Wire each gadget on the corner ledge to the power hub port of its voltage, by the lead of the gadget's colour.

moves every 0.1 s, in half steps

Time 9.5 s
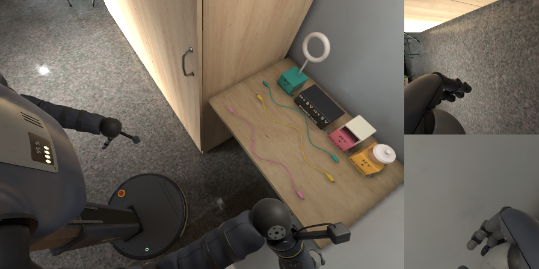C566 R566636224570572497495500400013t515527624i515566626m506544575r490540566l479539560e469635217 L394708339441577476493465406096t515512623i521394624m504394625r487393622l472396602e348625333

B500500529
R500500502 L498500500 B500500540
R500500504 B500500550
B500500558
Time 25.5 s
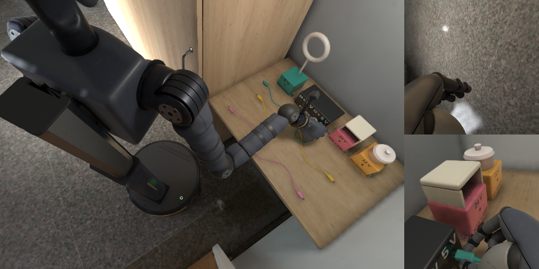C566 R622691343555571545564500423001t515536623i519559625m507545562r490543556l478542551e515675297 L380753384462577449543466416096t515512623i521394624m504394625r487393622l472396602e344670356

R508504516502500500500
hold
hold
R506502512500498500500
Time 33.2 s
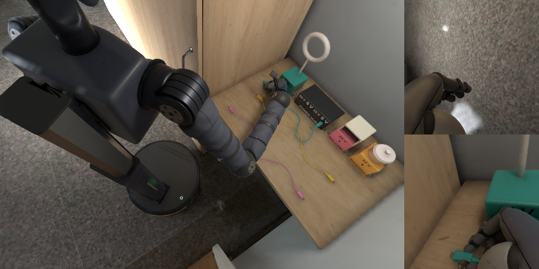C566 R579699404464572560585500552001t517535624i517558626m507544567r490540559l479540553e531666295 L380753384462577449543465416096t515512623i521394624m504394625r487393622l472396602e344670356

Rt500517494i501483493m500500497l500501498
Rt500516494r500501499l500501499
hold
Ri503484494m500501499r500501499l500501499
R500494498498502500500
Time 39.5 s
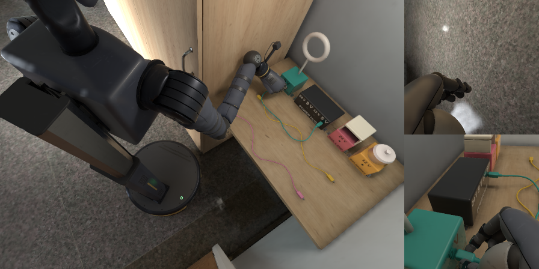C566 R592691395554577534551501414001t516536624i516559626m507545563r490543556l478542551e514676334 L380753384462577449543466416096t515512623i521394624m504394625r487393622l472396602e344670356

R510504512
hold
hold
R506504508
R502502504
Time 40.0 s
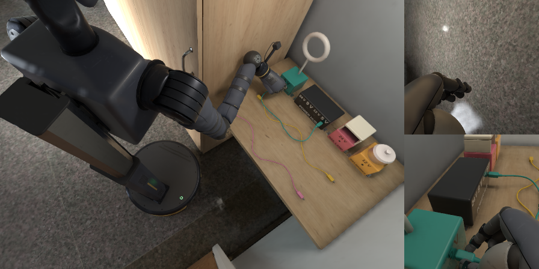C566 R592691395554577534552502414001t516536624i516559626m507545563r490543556l478542551e514676334 L380753384462577449543466416096t515512623i521394624m504394625r487393622l472396602e344670356

R500502500
R498500498
R498500498
hold
Rt503511497i503485495
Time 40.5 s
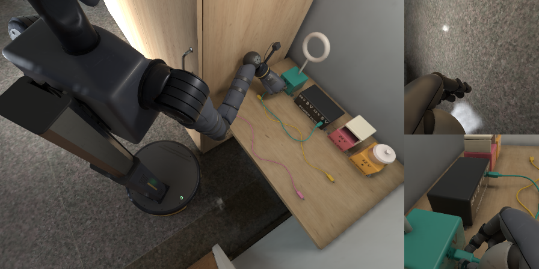C566 R591691395554577534552502415001t517536624i516559626m507545563r490543556l478542551e514677333 L380753384462577449543465416096t515512623i521394624m504394625r487393622l472396602e344670356

Rt502506498i501490497
Rt502505499i501493498
Rt500502499i500498499
R500500502t500500499i500501500
Rt500499500i500502500
Rt500498500i499503500
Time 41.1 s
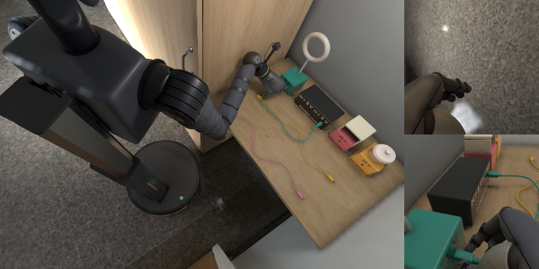C566 R591691395554577534552502415005t517533624i516561626m507545563r490543556l478542551e514677333 L380753384462577449543465416096t515512623i521394624m504394625r487393622l472396602e344670356

Rt500496500i499504500
Rt499495500i499506500m500498503r500498503l500499504
Rt499495500m500497505r500497504l500499503
Rt499497500i500502499m499500506r500498506l501498505
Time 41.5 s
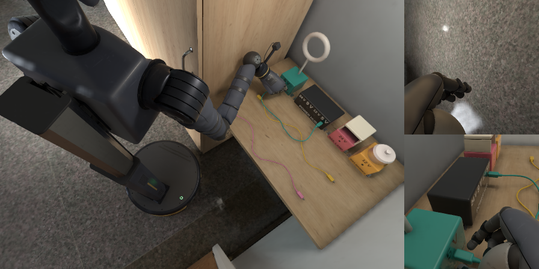C566 R591691395554577534552502415011t516528624i515567626m507543566r490541559l478541553e514677333 L380753384462577449543465416096t515512623i521394624m504394625r487393622l472396602e344670356

Rm499500504l500500503
Rt499499500l500500503
Rm500500502r500500502l500500502
R500498498m500500502r500500502
R492488494m500500502r500500502l501500501e504500492
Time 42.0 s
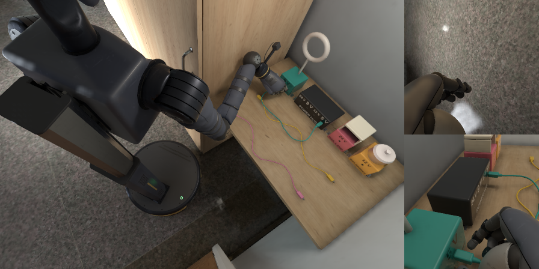C566 R591691395554577534552502415013t515527624i515567625m506543570r490540564l478540558e514677333 L380753384462577449543465416096t515512623i521394624m504394625r487393622l472396602e344670356

R484476484500504500500m500500502r500500502l501500501
R483468466500510498500m500500502
R487466446500518498500m500500502l500499501
R504478422500524498500m500501502
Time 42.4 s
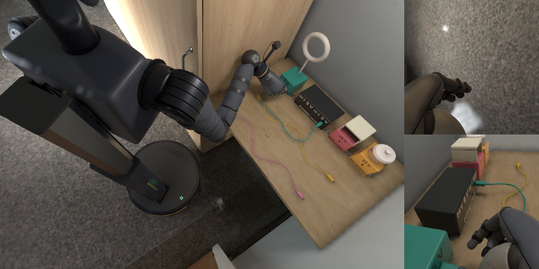C566 R588684387557576530546501411013t515527624i515567625m506542573r490540566l479539559e513678330 L380753384462577449543465416096t515512623i521394624m504394625r487393622l472396602e344670356

R524494401500530498500
R536502393500534498500
R538504391500536498500e490504484
R538504391500536498500e494504486
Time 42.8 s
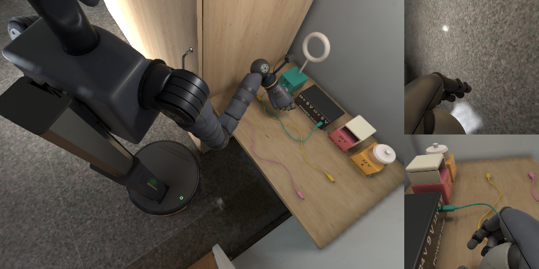C566 R594684367563575518526501403014t515527624i515567625m506543574r490540566l478539559e511679324 L380753384462577449543465416096t515512623i521394624m504394625r487393622l472396602e344670356

R536506393500536498500e502502484
R538504391498536498500e498500498
R538504391498536498500
R538504393498536498500e512496500
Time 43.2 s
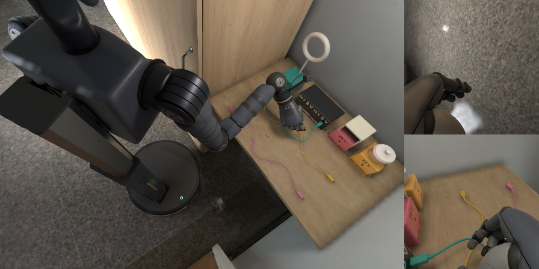C566 R603685339567575498496501400014t515527624i515567625m506543574r490540566l478539559e512679322 L380753384462577449543465416096t515512623i521394624m504394625r487393622l472396602e344670356

R540504391498536498500e516496508
R538504393498536498500
R538504393498536496500
R540504393498534496500
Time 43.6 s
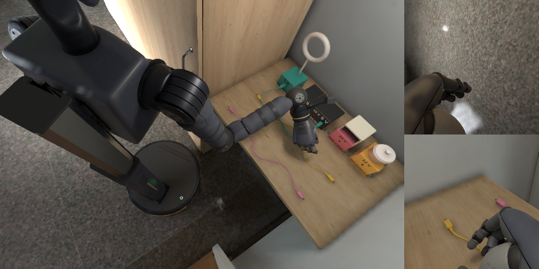C566 R611686314565573479469500405014t515527624i515567625m506543574r490540566l478539559e517677322 L380753385462577449543465416096t515512623i521394624m504394625r487393622l472396602e344670356

R538508401500534498500
R534520423500530500500
R531532447498526500500
R521532470498520498500
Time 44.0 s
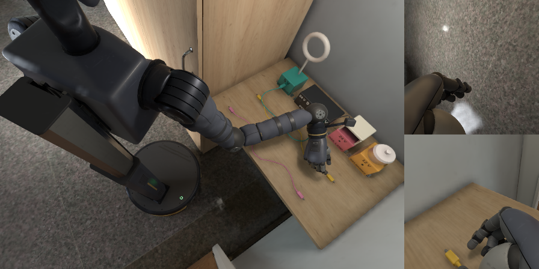C566 R619690296559573464448500415014t515527624i515567625m506543574r490540566l478539559e527672321 L380753384462577449543465416096t515512623i521394624m504394625r487393622l472396602e344670356

R514526486498512498500
R506514496
hold
hold
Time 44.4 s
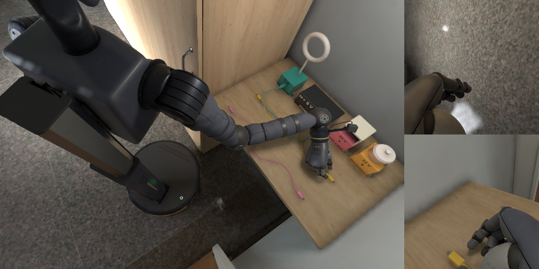C566 R621694294557572460443500418014t515527624i515567625m506543574r490540566l478539559e530671321 L380753384462577449543465416096t515512623i521394624m504394625r487393622l472396602e344670356

hold
R504510494
R510520488
R512520488
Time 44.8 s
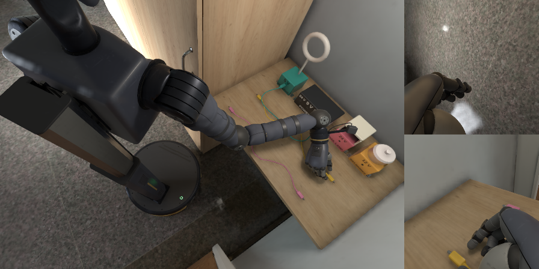C566 R622696293557572460444499417014t515527624i515567625m506543574r490540566l478539559e530671321 L380753384462577449543465416096t515512623i521394624m504394625r487393622l472396602e344670356

R512518490
R510516492
R510512494
R506508496
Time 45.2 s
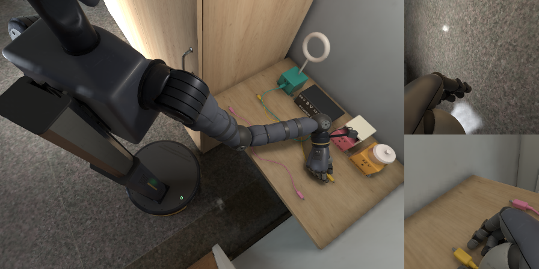C566 R624699291557572460444500417014t515527624i515567625m506543574r490540566l478539559e532669320 L380753384462577449543465416096t515512623i521394624m504394625r487393622l472396602e344670356

hold
Rt499500500
Rt500507499i501494499m500500499r500500499l501500499
Rt500514497i502487497m500500497r500500497l501500497
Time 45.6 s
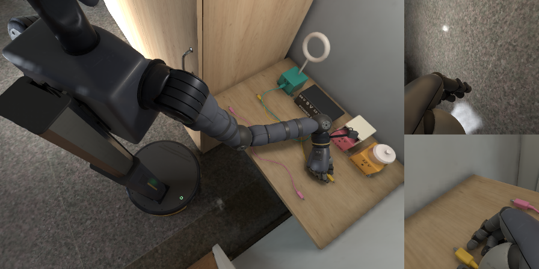C566 R624699291558572461444500417009t517530624i516564624m506543573r490540565l479539559e532669320 L380753384462577449543465416096t515512623i521394624m504394625r487393622l472396602e344670356

Rt500517495i502484495m500500497
Rt500514496i502488496m500500497r500500497l501500497
Ri502488496m500500497r500500497
Rt500506498i501493498m500500497l501501498
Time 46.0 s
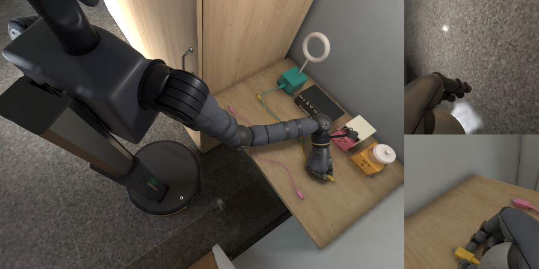C566 R624700291558572461444500417002t517535623i517560623m507543570r490540562l479539555e532669320 L380753384462577449543465416096t515512623i521394624m504394625r487393622l472396602e344670356

Rt500508498i501492498m500500497r500500497l500500498
Rt499503499i500497499m500500497l500500498
Rm500500497r500501497l500500498
Rt499505499i500494499m500500497l500501498
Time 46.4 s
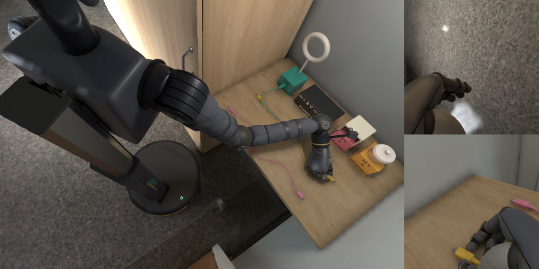C566 R624700291557572461444500417003t517534623i516561624m507544565r490540558l479540553e532669320 L380753384462577449543465416096t515512623i521394624m504394625r487393622l472396602e344670356

Rt500507498i501492498m500501498r500501498
Rt500509497i502490497m500501498r500501499l500501499
Rt500511496i502489496m500501499l500501499
Rt500512496i502488495r499501499
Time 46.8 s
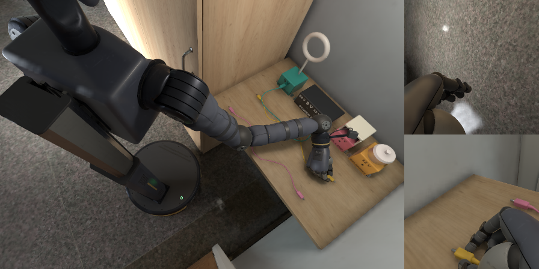C566 R624700291557572461444500417002t517535623i517560624m507545563r490541557l478541551e532669320 L380753384462577449543465416096t515512623i521394624m504394625r487393622l472396602e344670356

Rr499501499l500501500
R500500500t500513496i501486495r500501499l500501500
R500486500500496500500r500501499
R502472498500490500500t500511497i502489497
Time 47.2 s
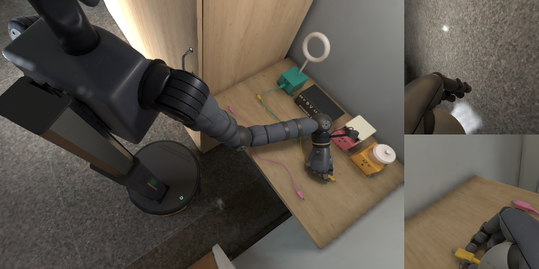C566 R624699291558572461445500417002t516535623i516560624m507545563r490542556l478542551e532670320 L380753384462577449543465416096t515512623i521394624m504394625r487393622l472396602e344670356

R506462498500478500500t501505499i501494499e481512470
R510462496500464500500t501503500i501496499r500501500e471516457
R514474496500454500500t501503499e465516451
R518488496500450500500t501506499i501494498e463514447
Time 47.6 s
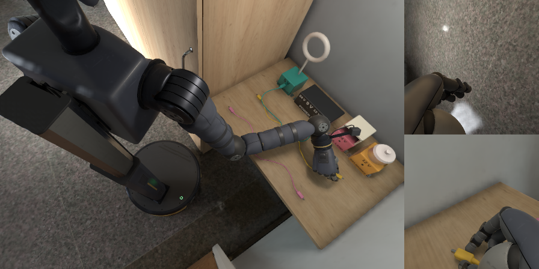C566 R627691291566572480471500404003t516534624i516560625m507545563r490543556l478542551e526673312 L380753384462577449543465416096t515512623i521394624m504394625r487393622l472396602e344670356

R522494496500448500500t501508498i501492498e467510443
R524498495500448500500t501507498i500493498e471506439
R524498495500448500500t501509497i501491497e475500437
R524496495500448500500t502510497i502489496e479492434
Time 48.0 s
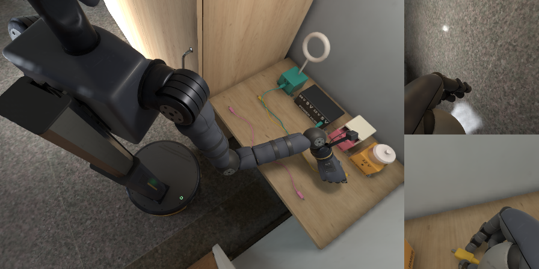C566 R633691291569572507511499401002t516535624i516560625m507545563r490543556l478542551e520674299 L380753384462577449543465416096t515512623i521394624m504394625r487393622l472396602e344670356

R524496493502450498500t502512496i502487495e483486432
R524498495502448498500t502514496i502486495e489478430
R526500497500448500500t502516495i503485495e498470428
R530498499500450500500e510460428
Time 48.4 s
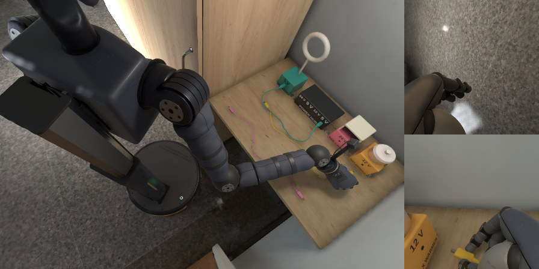C566 R638690292561572533548499412001t516536624i517560625m507545563r490543556l478542551e518669284 L380753384462577449543465416096t515512623i521394624m504394625r487393622l472396602e344670356

R538502505502454500500i503483494
R544502511502460500500
R540504515500474500500
R530504513500488500500
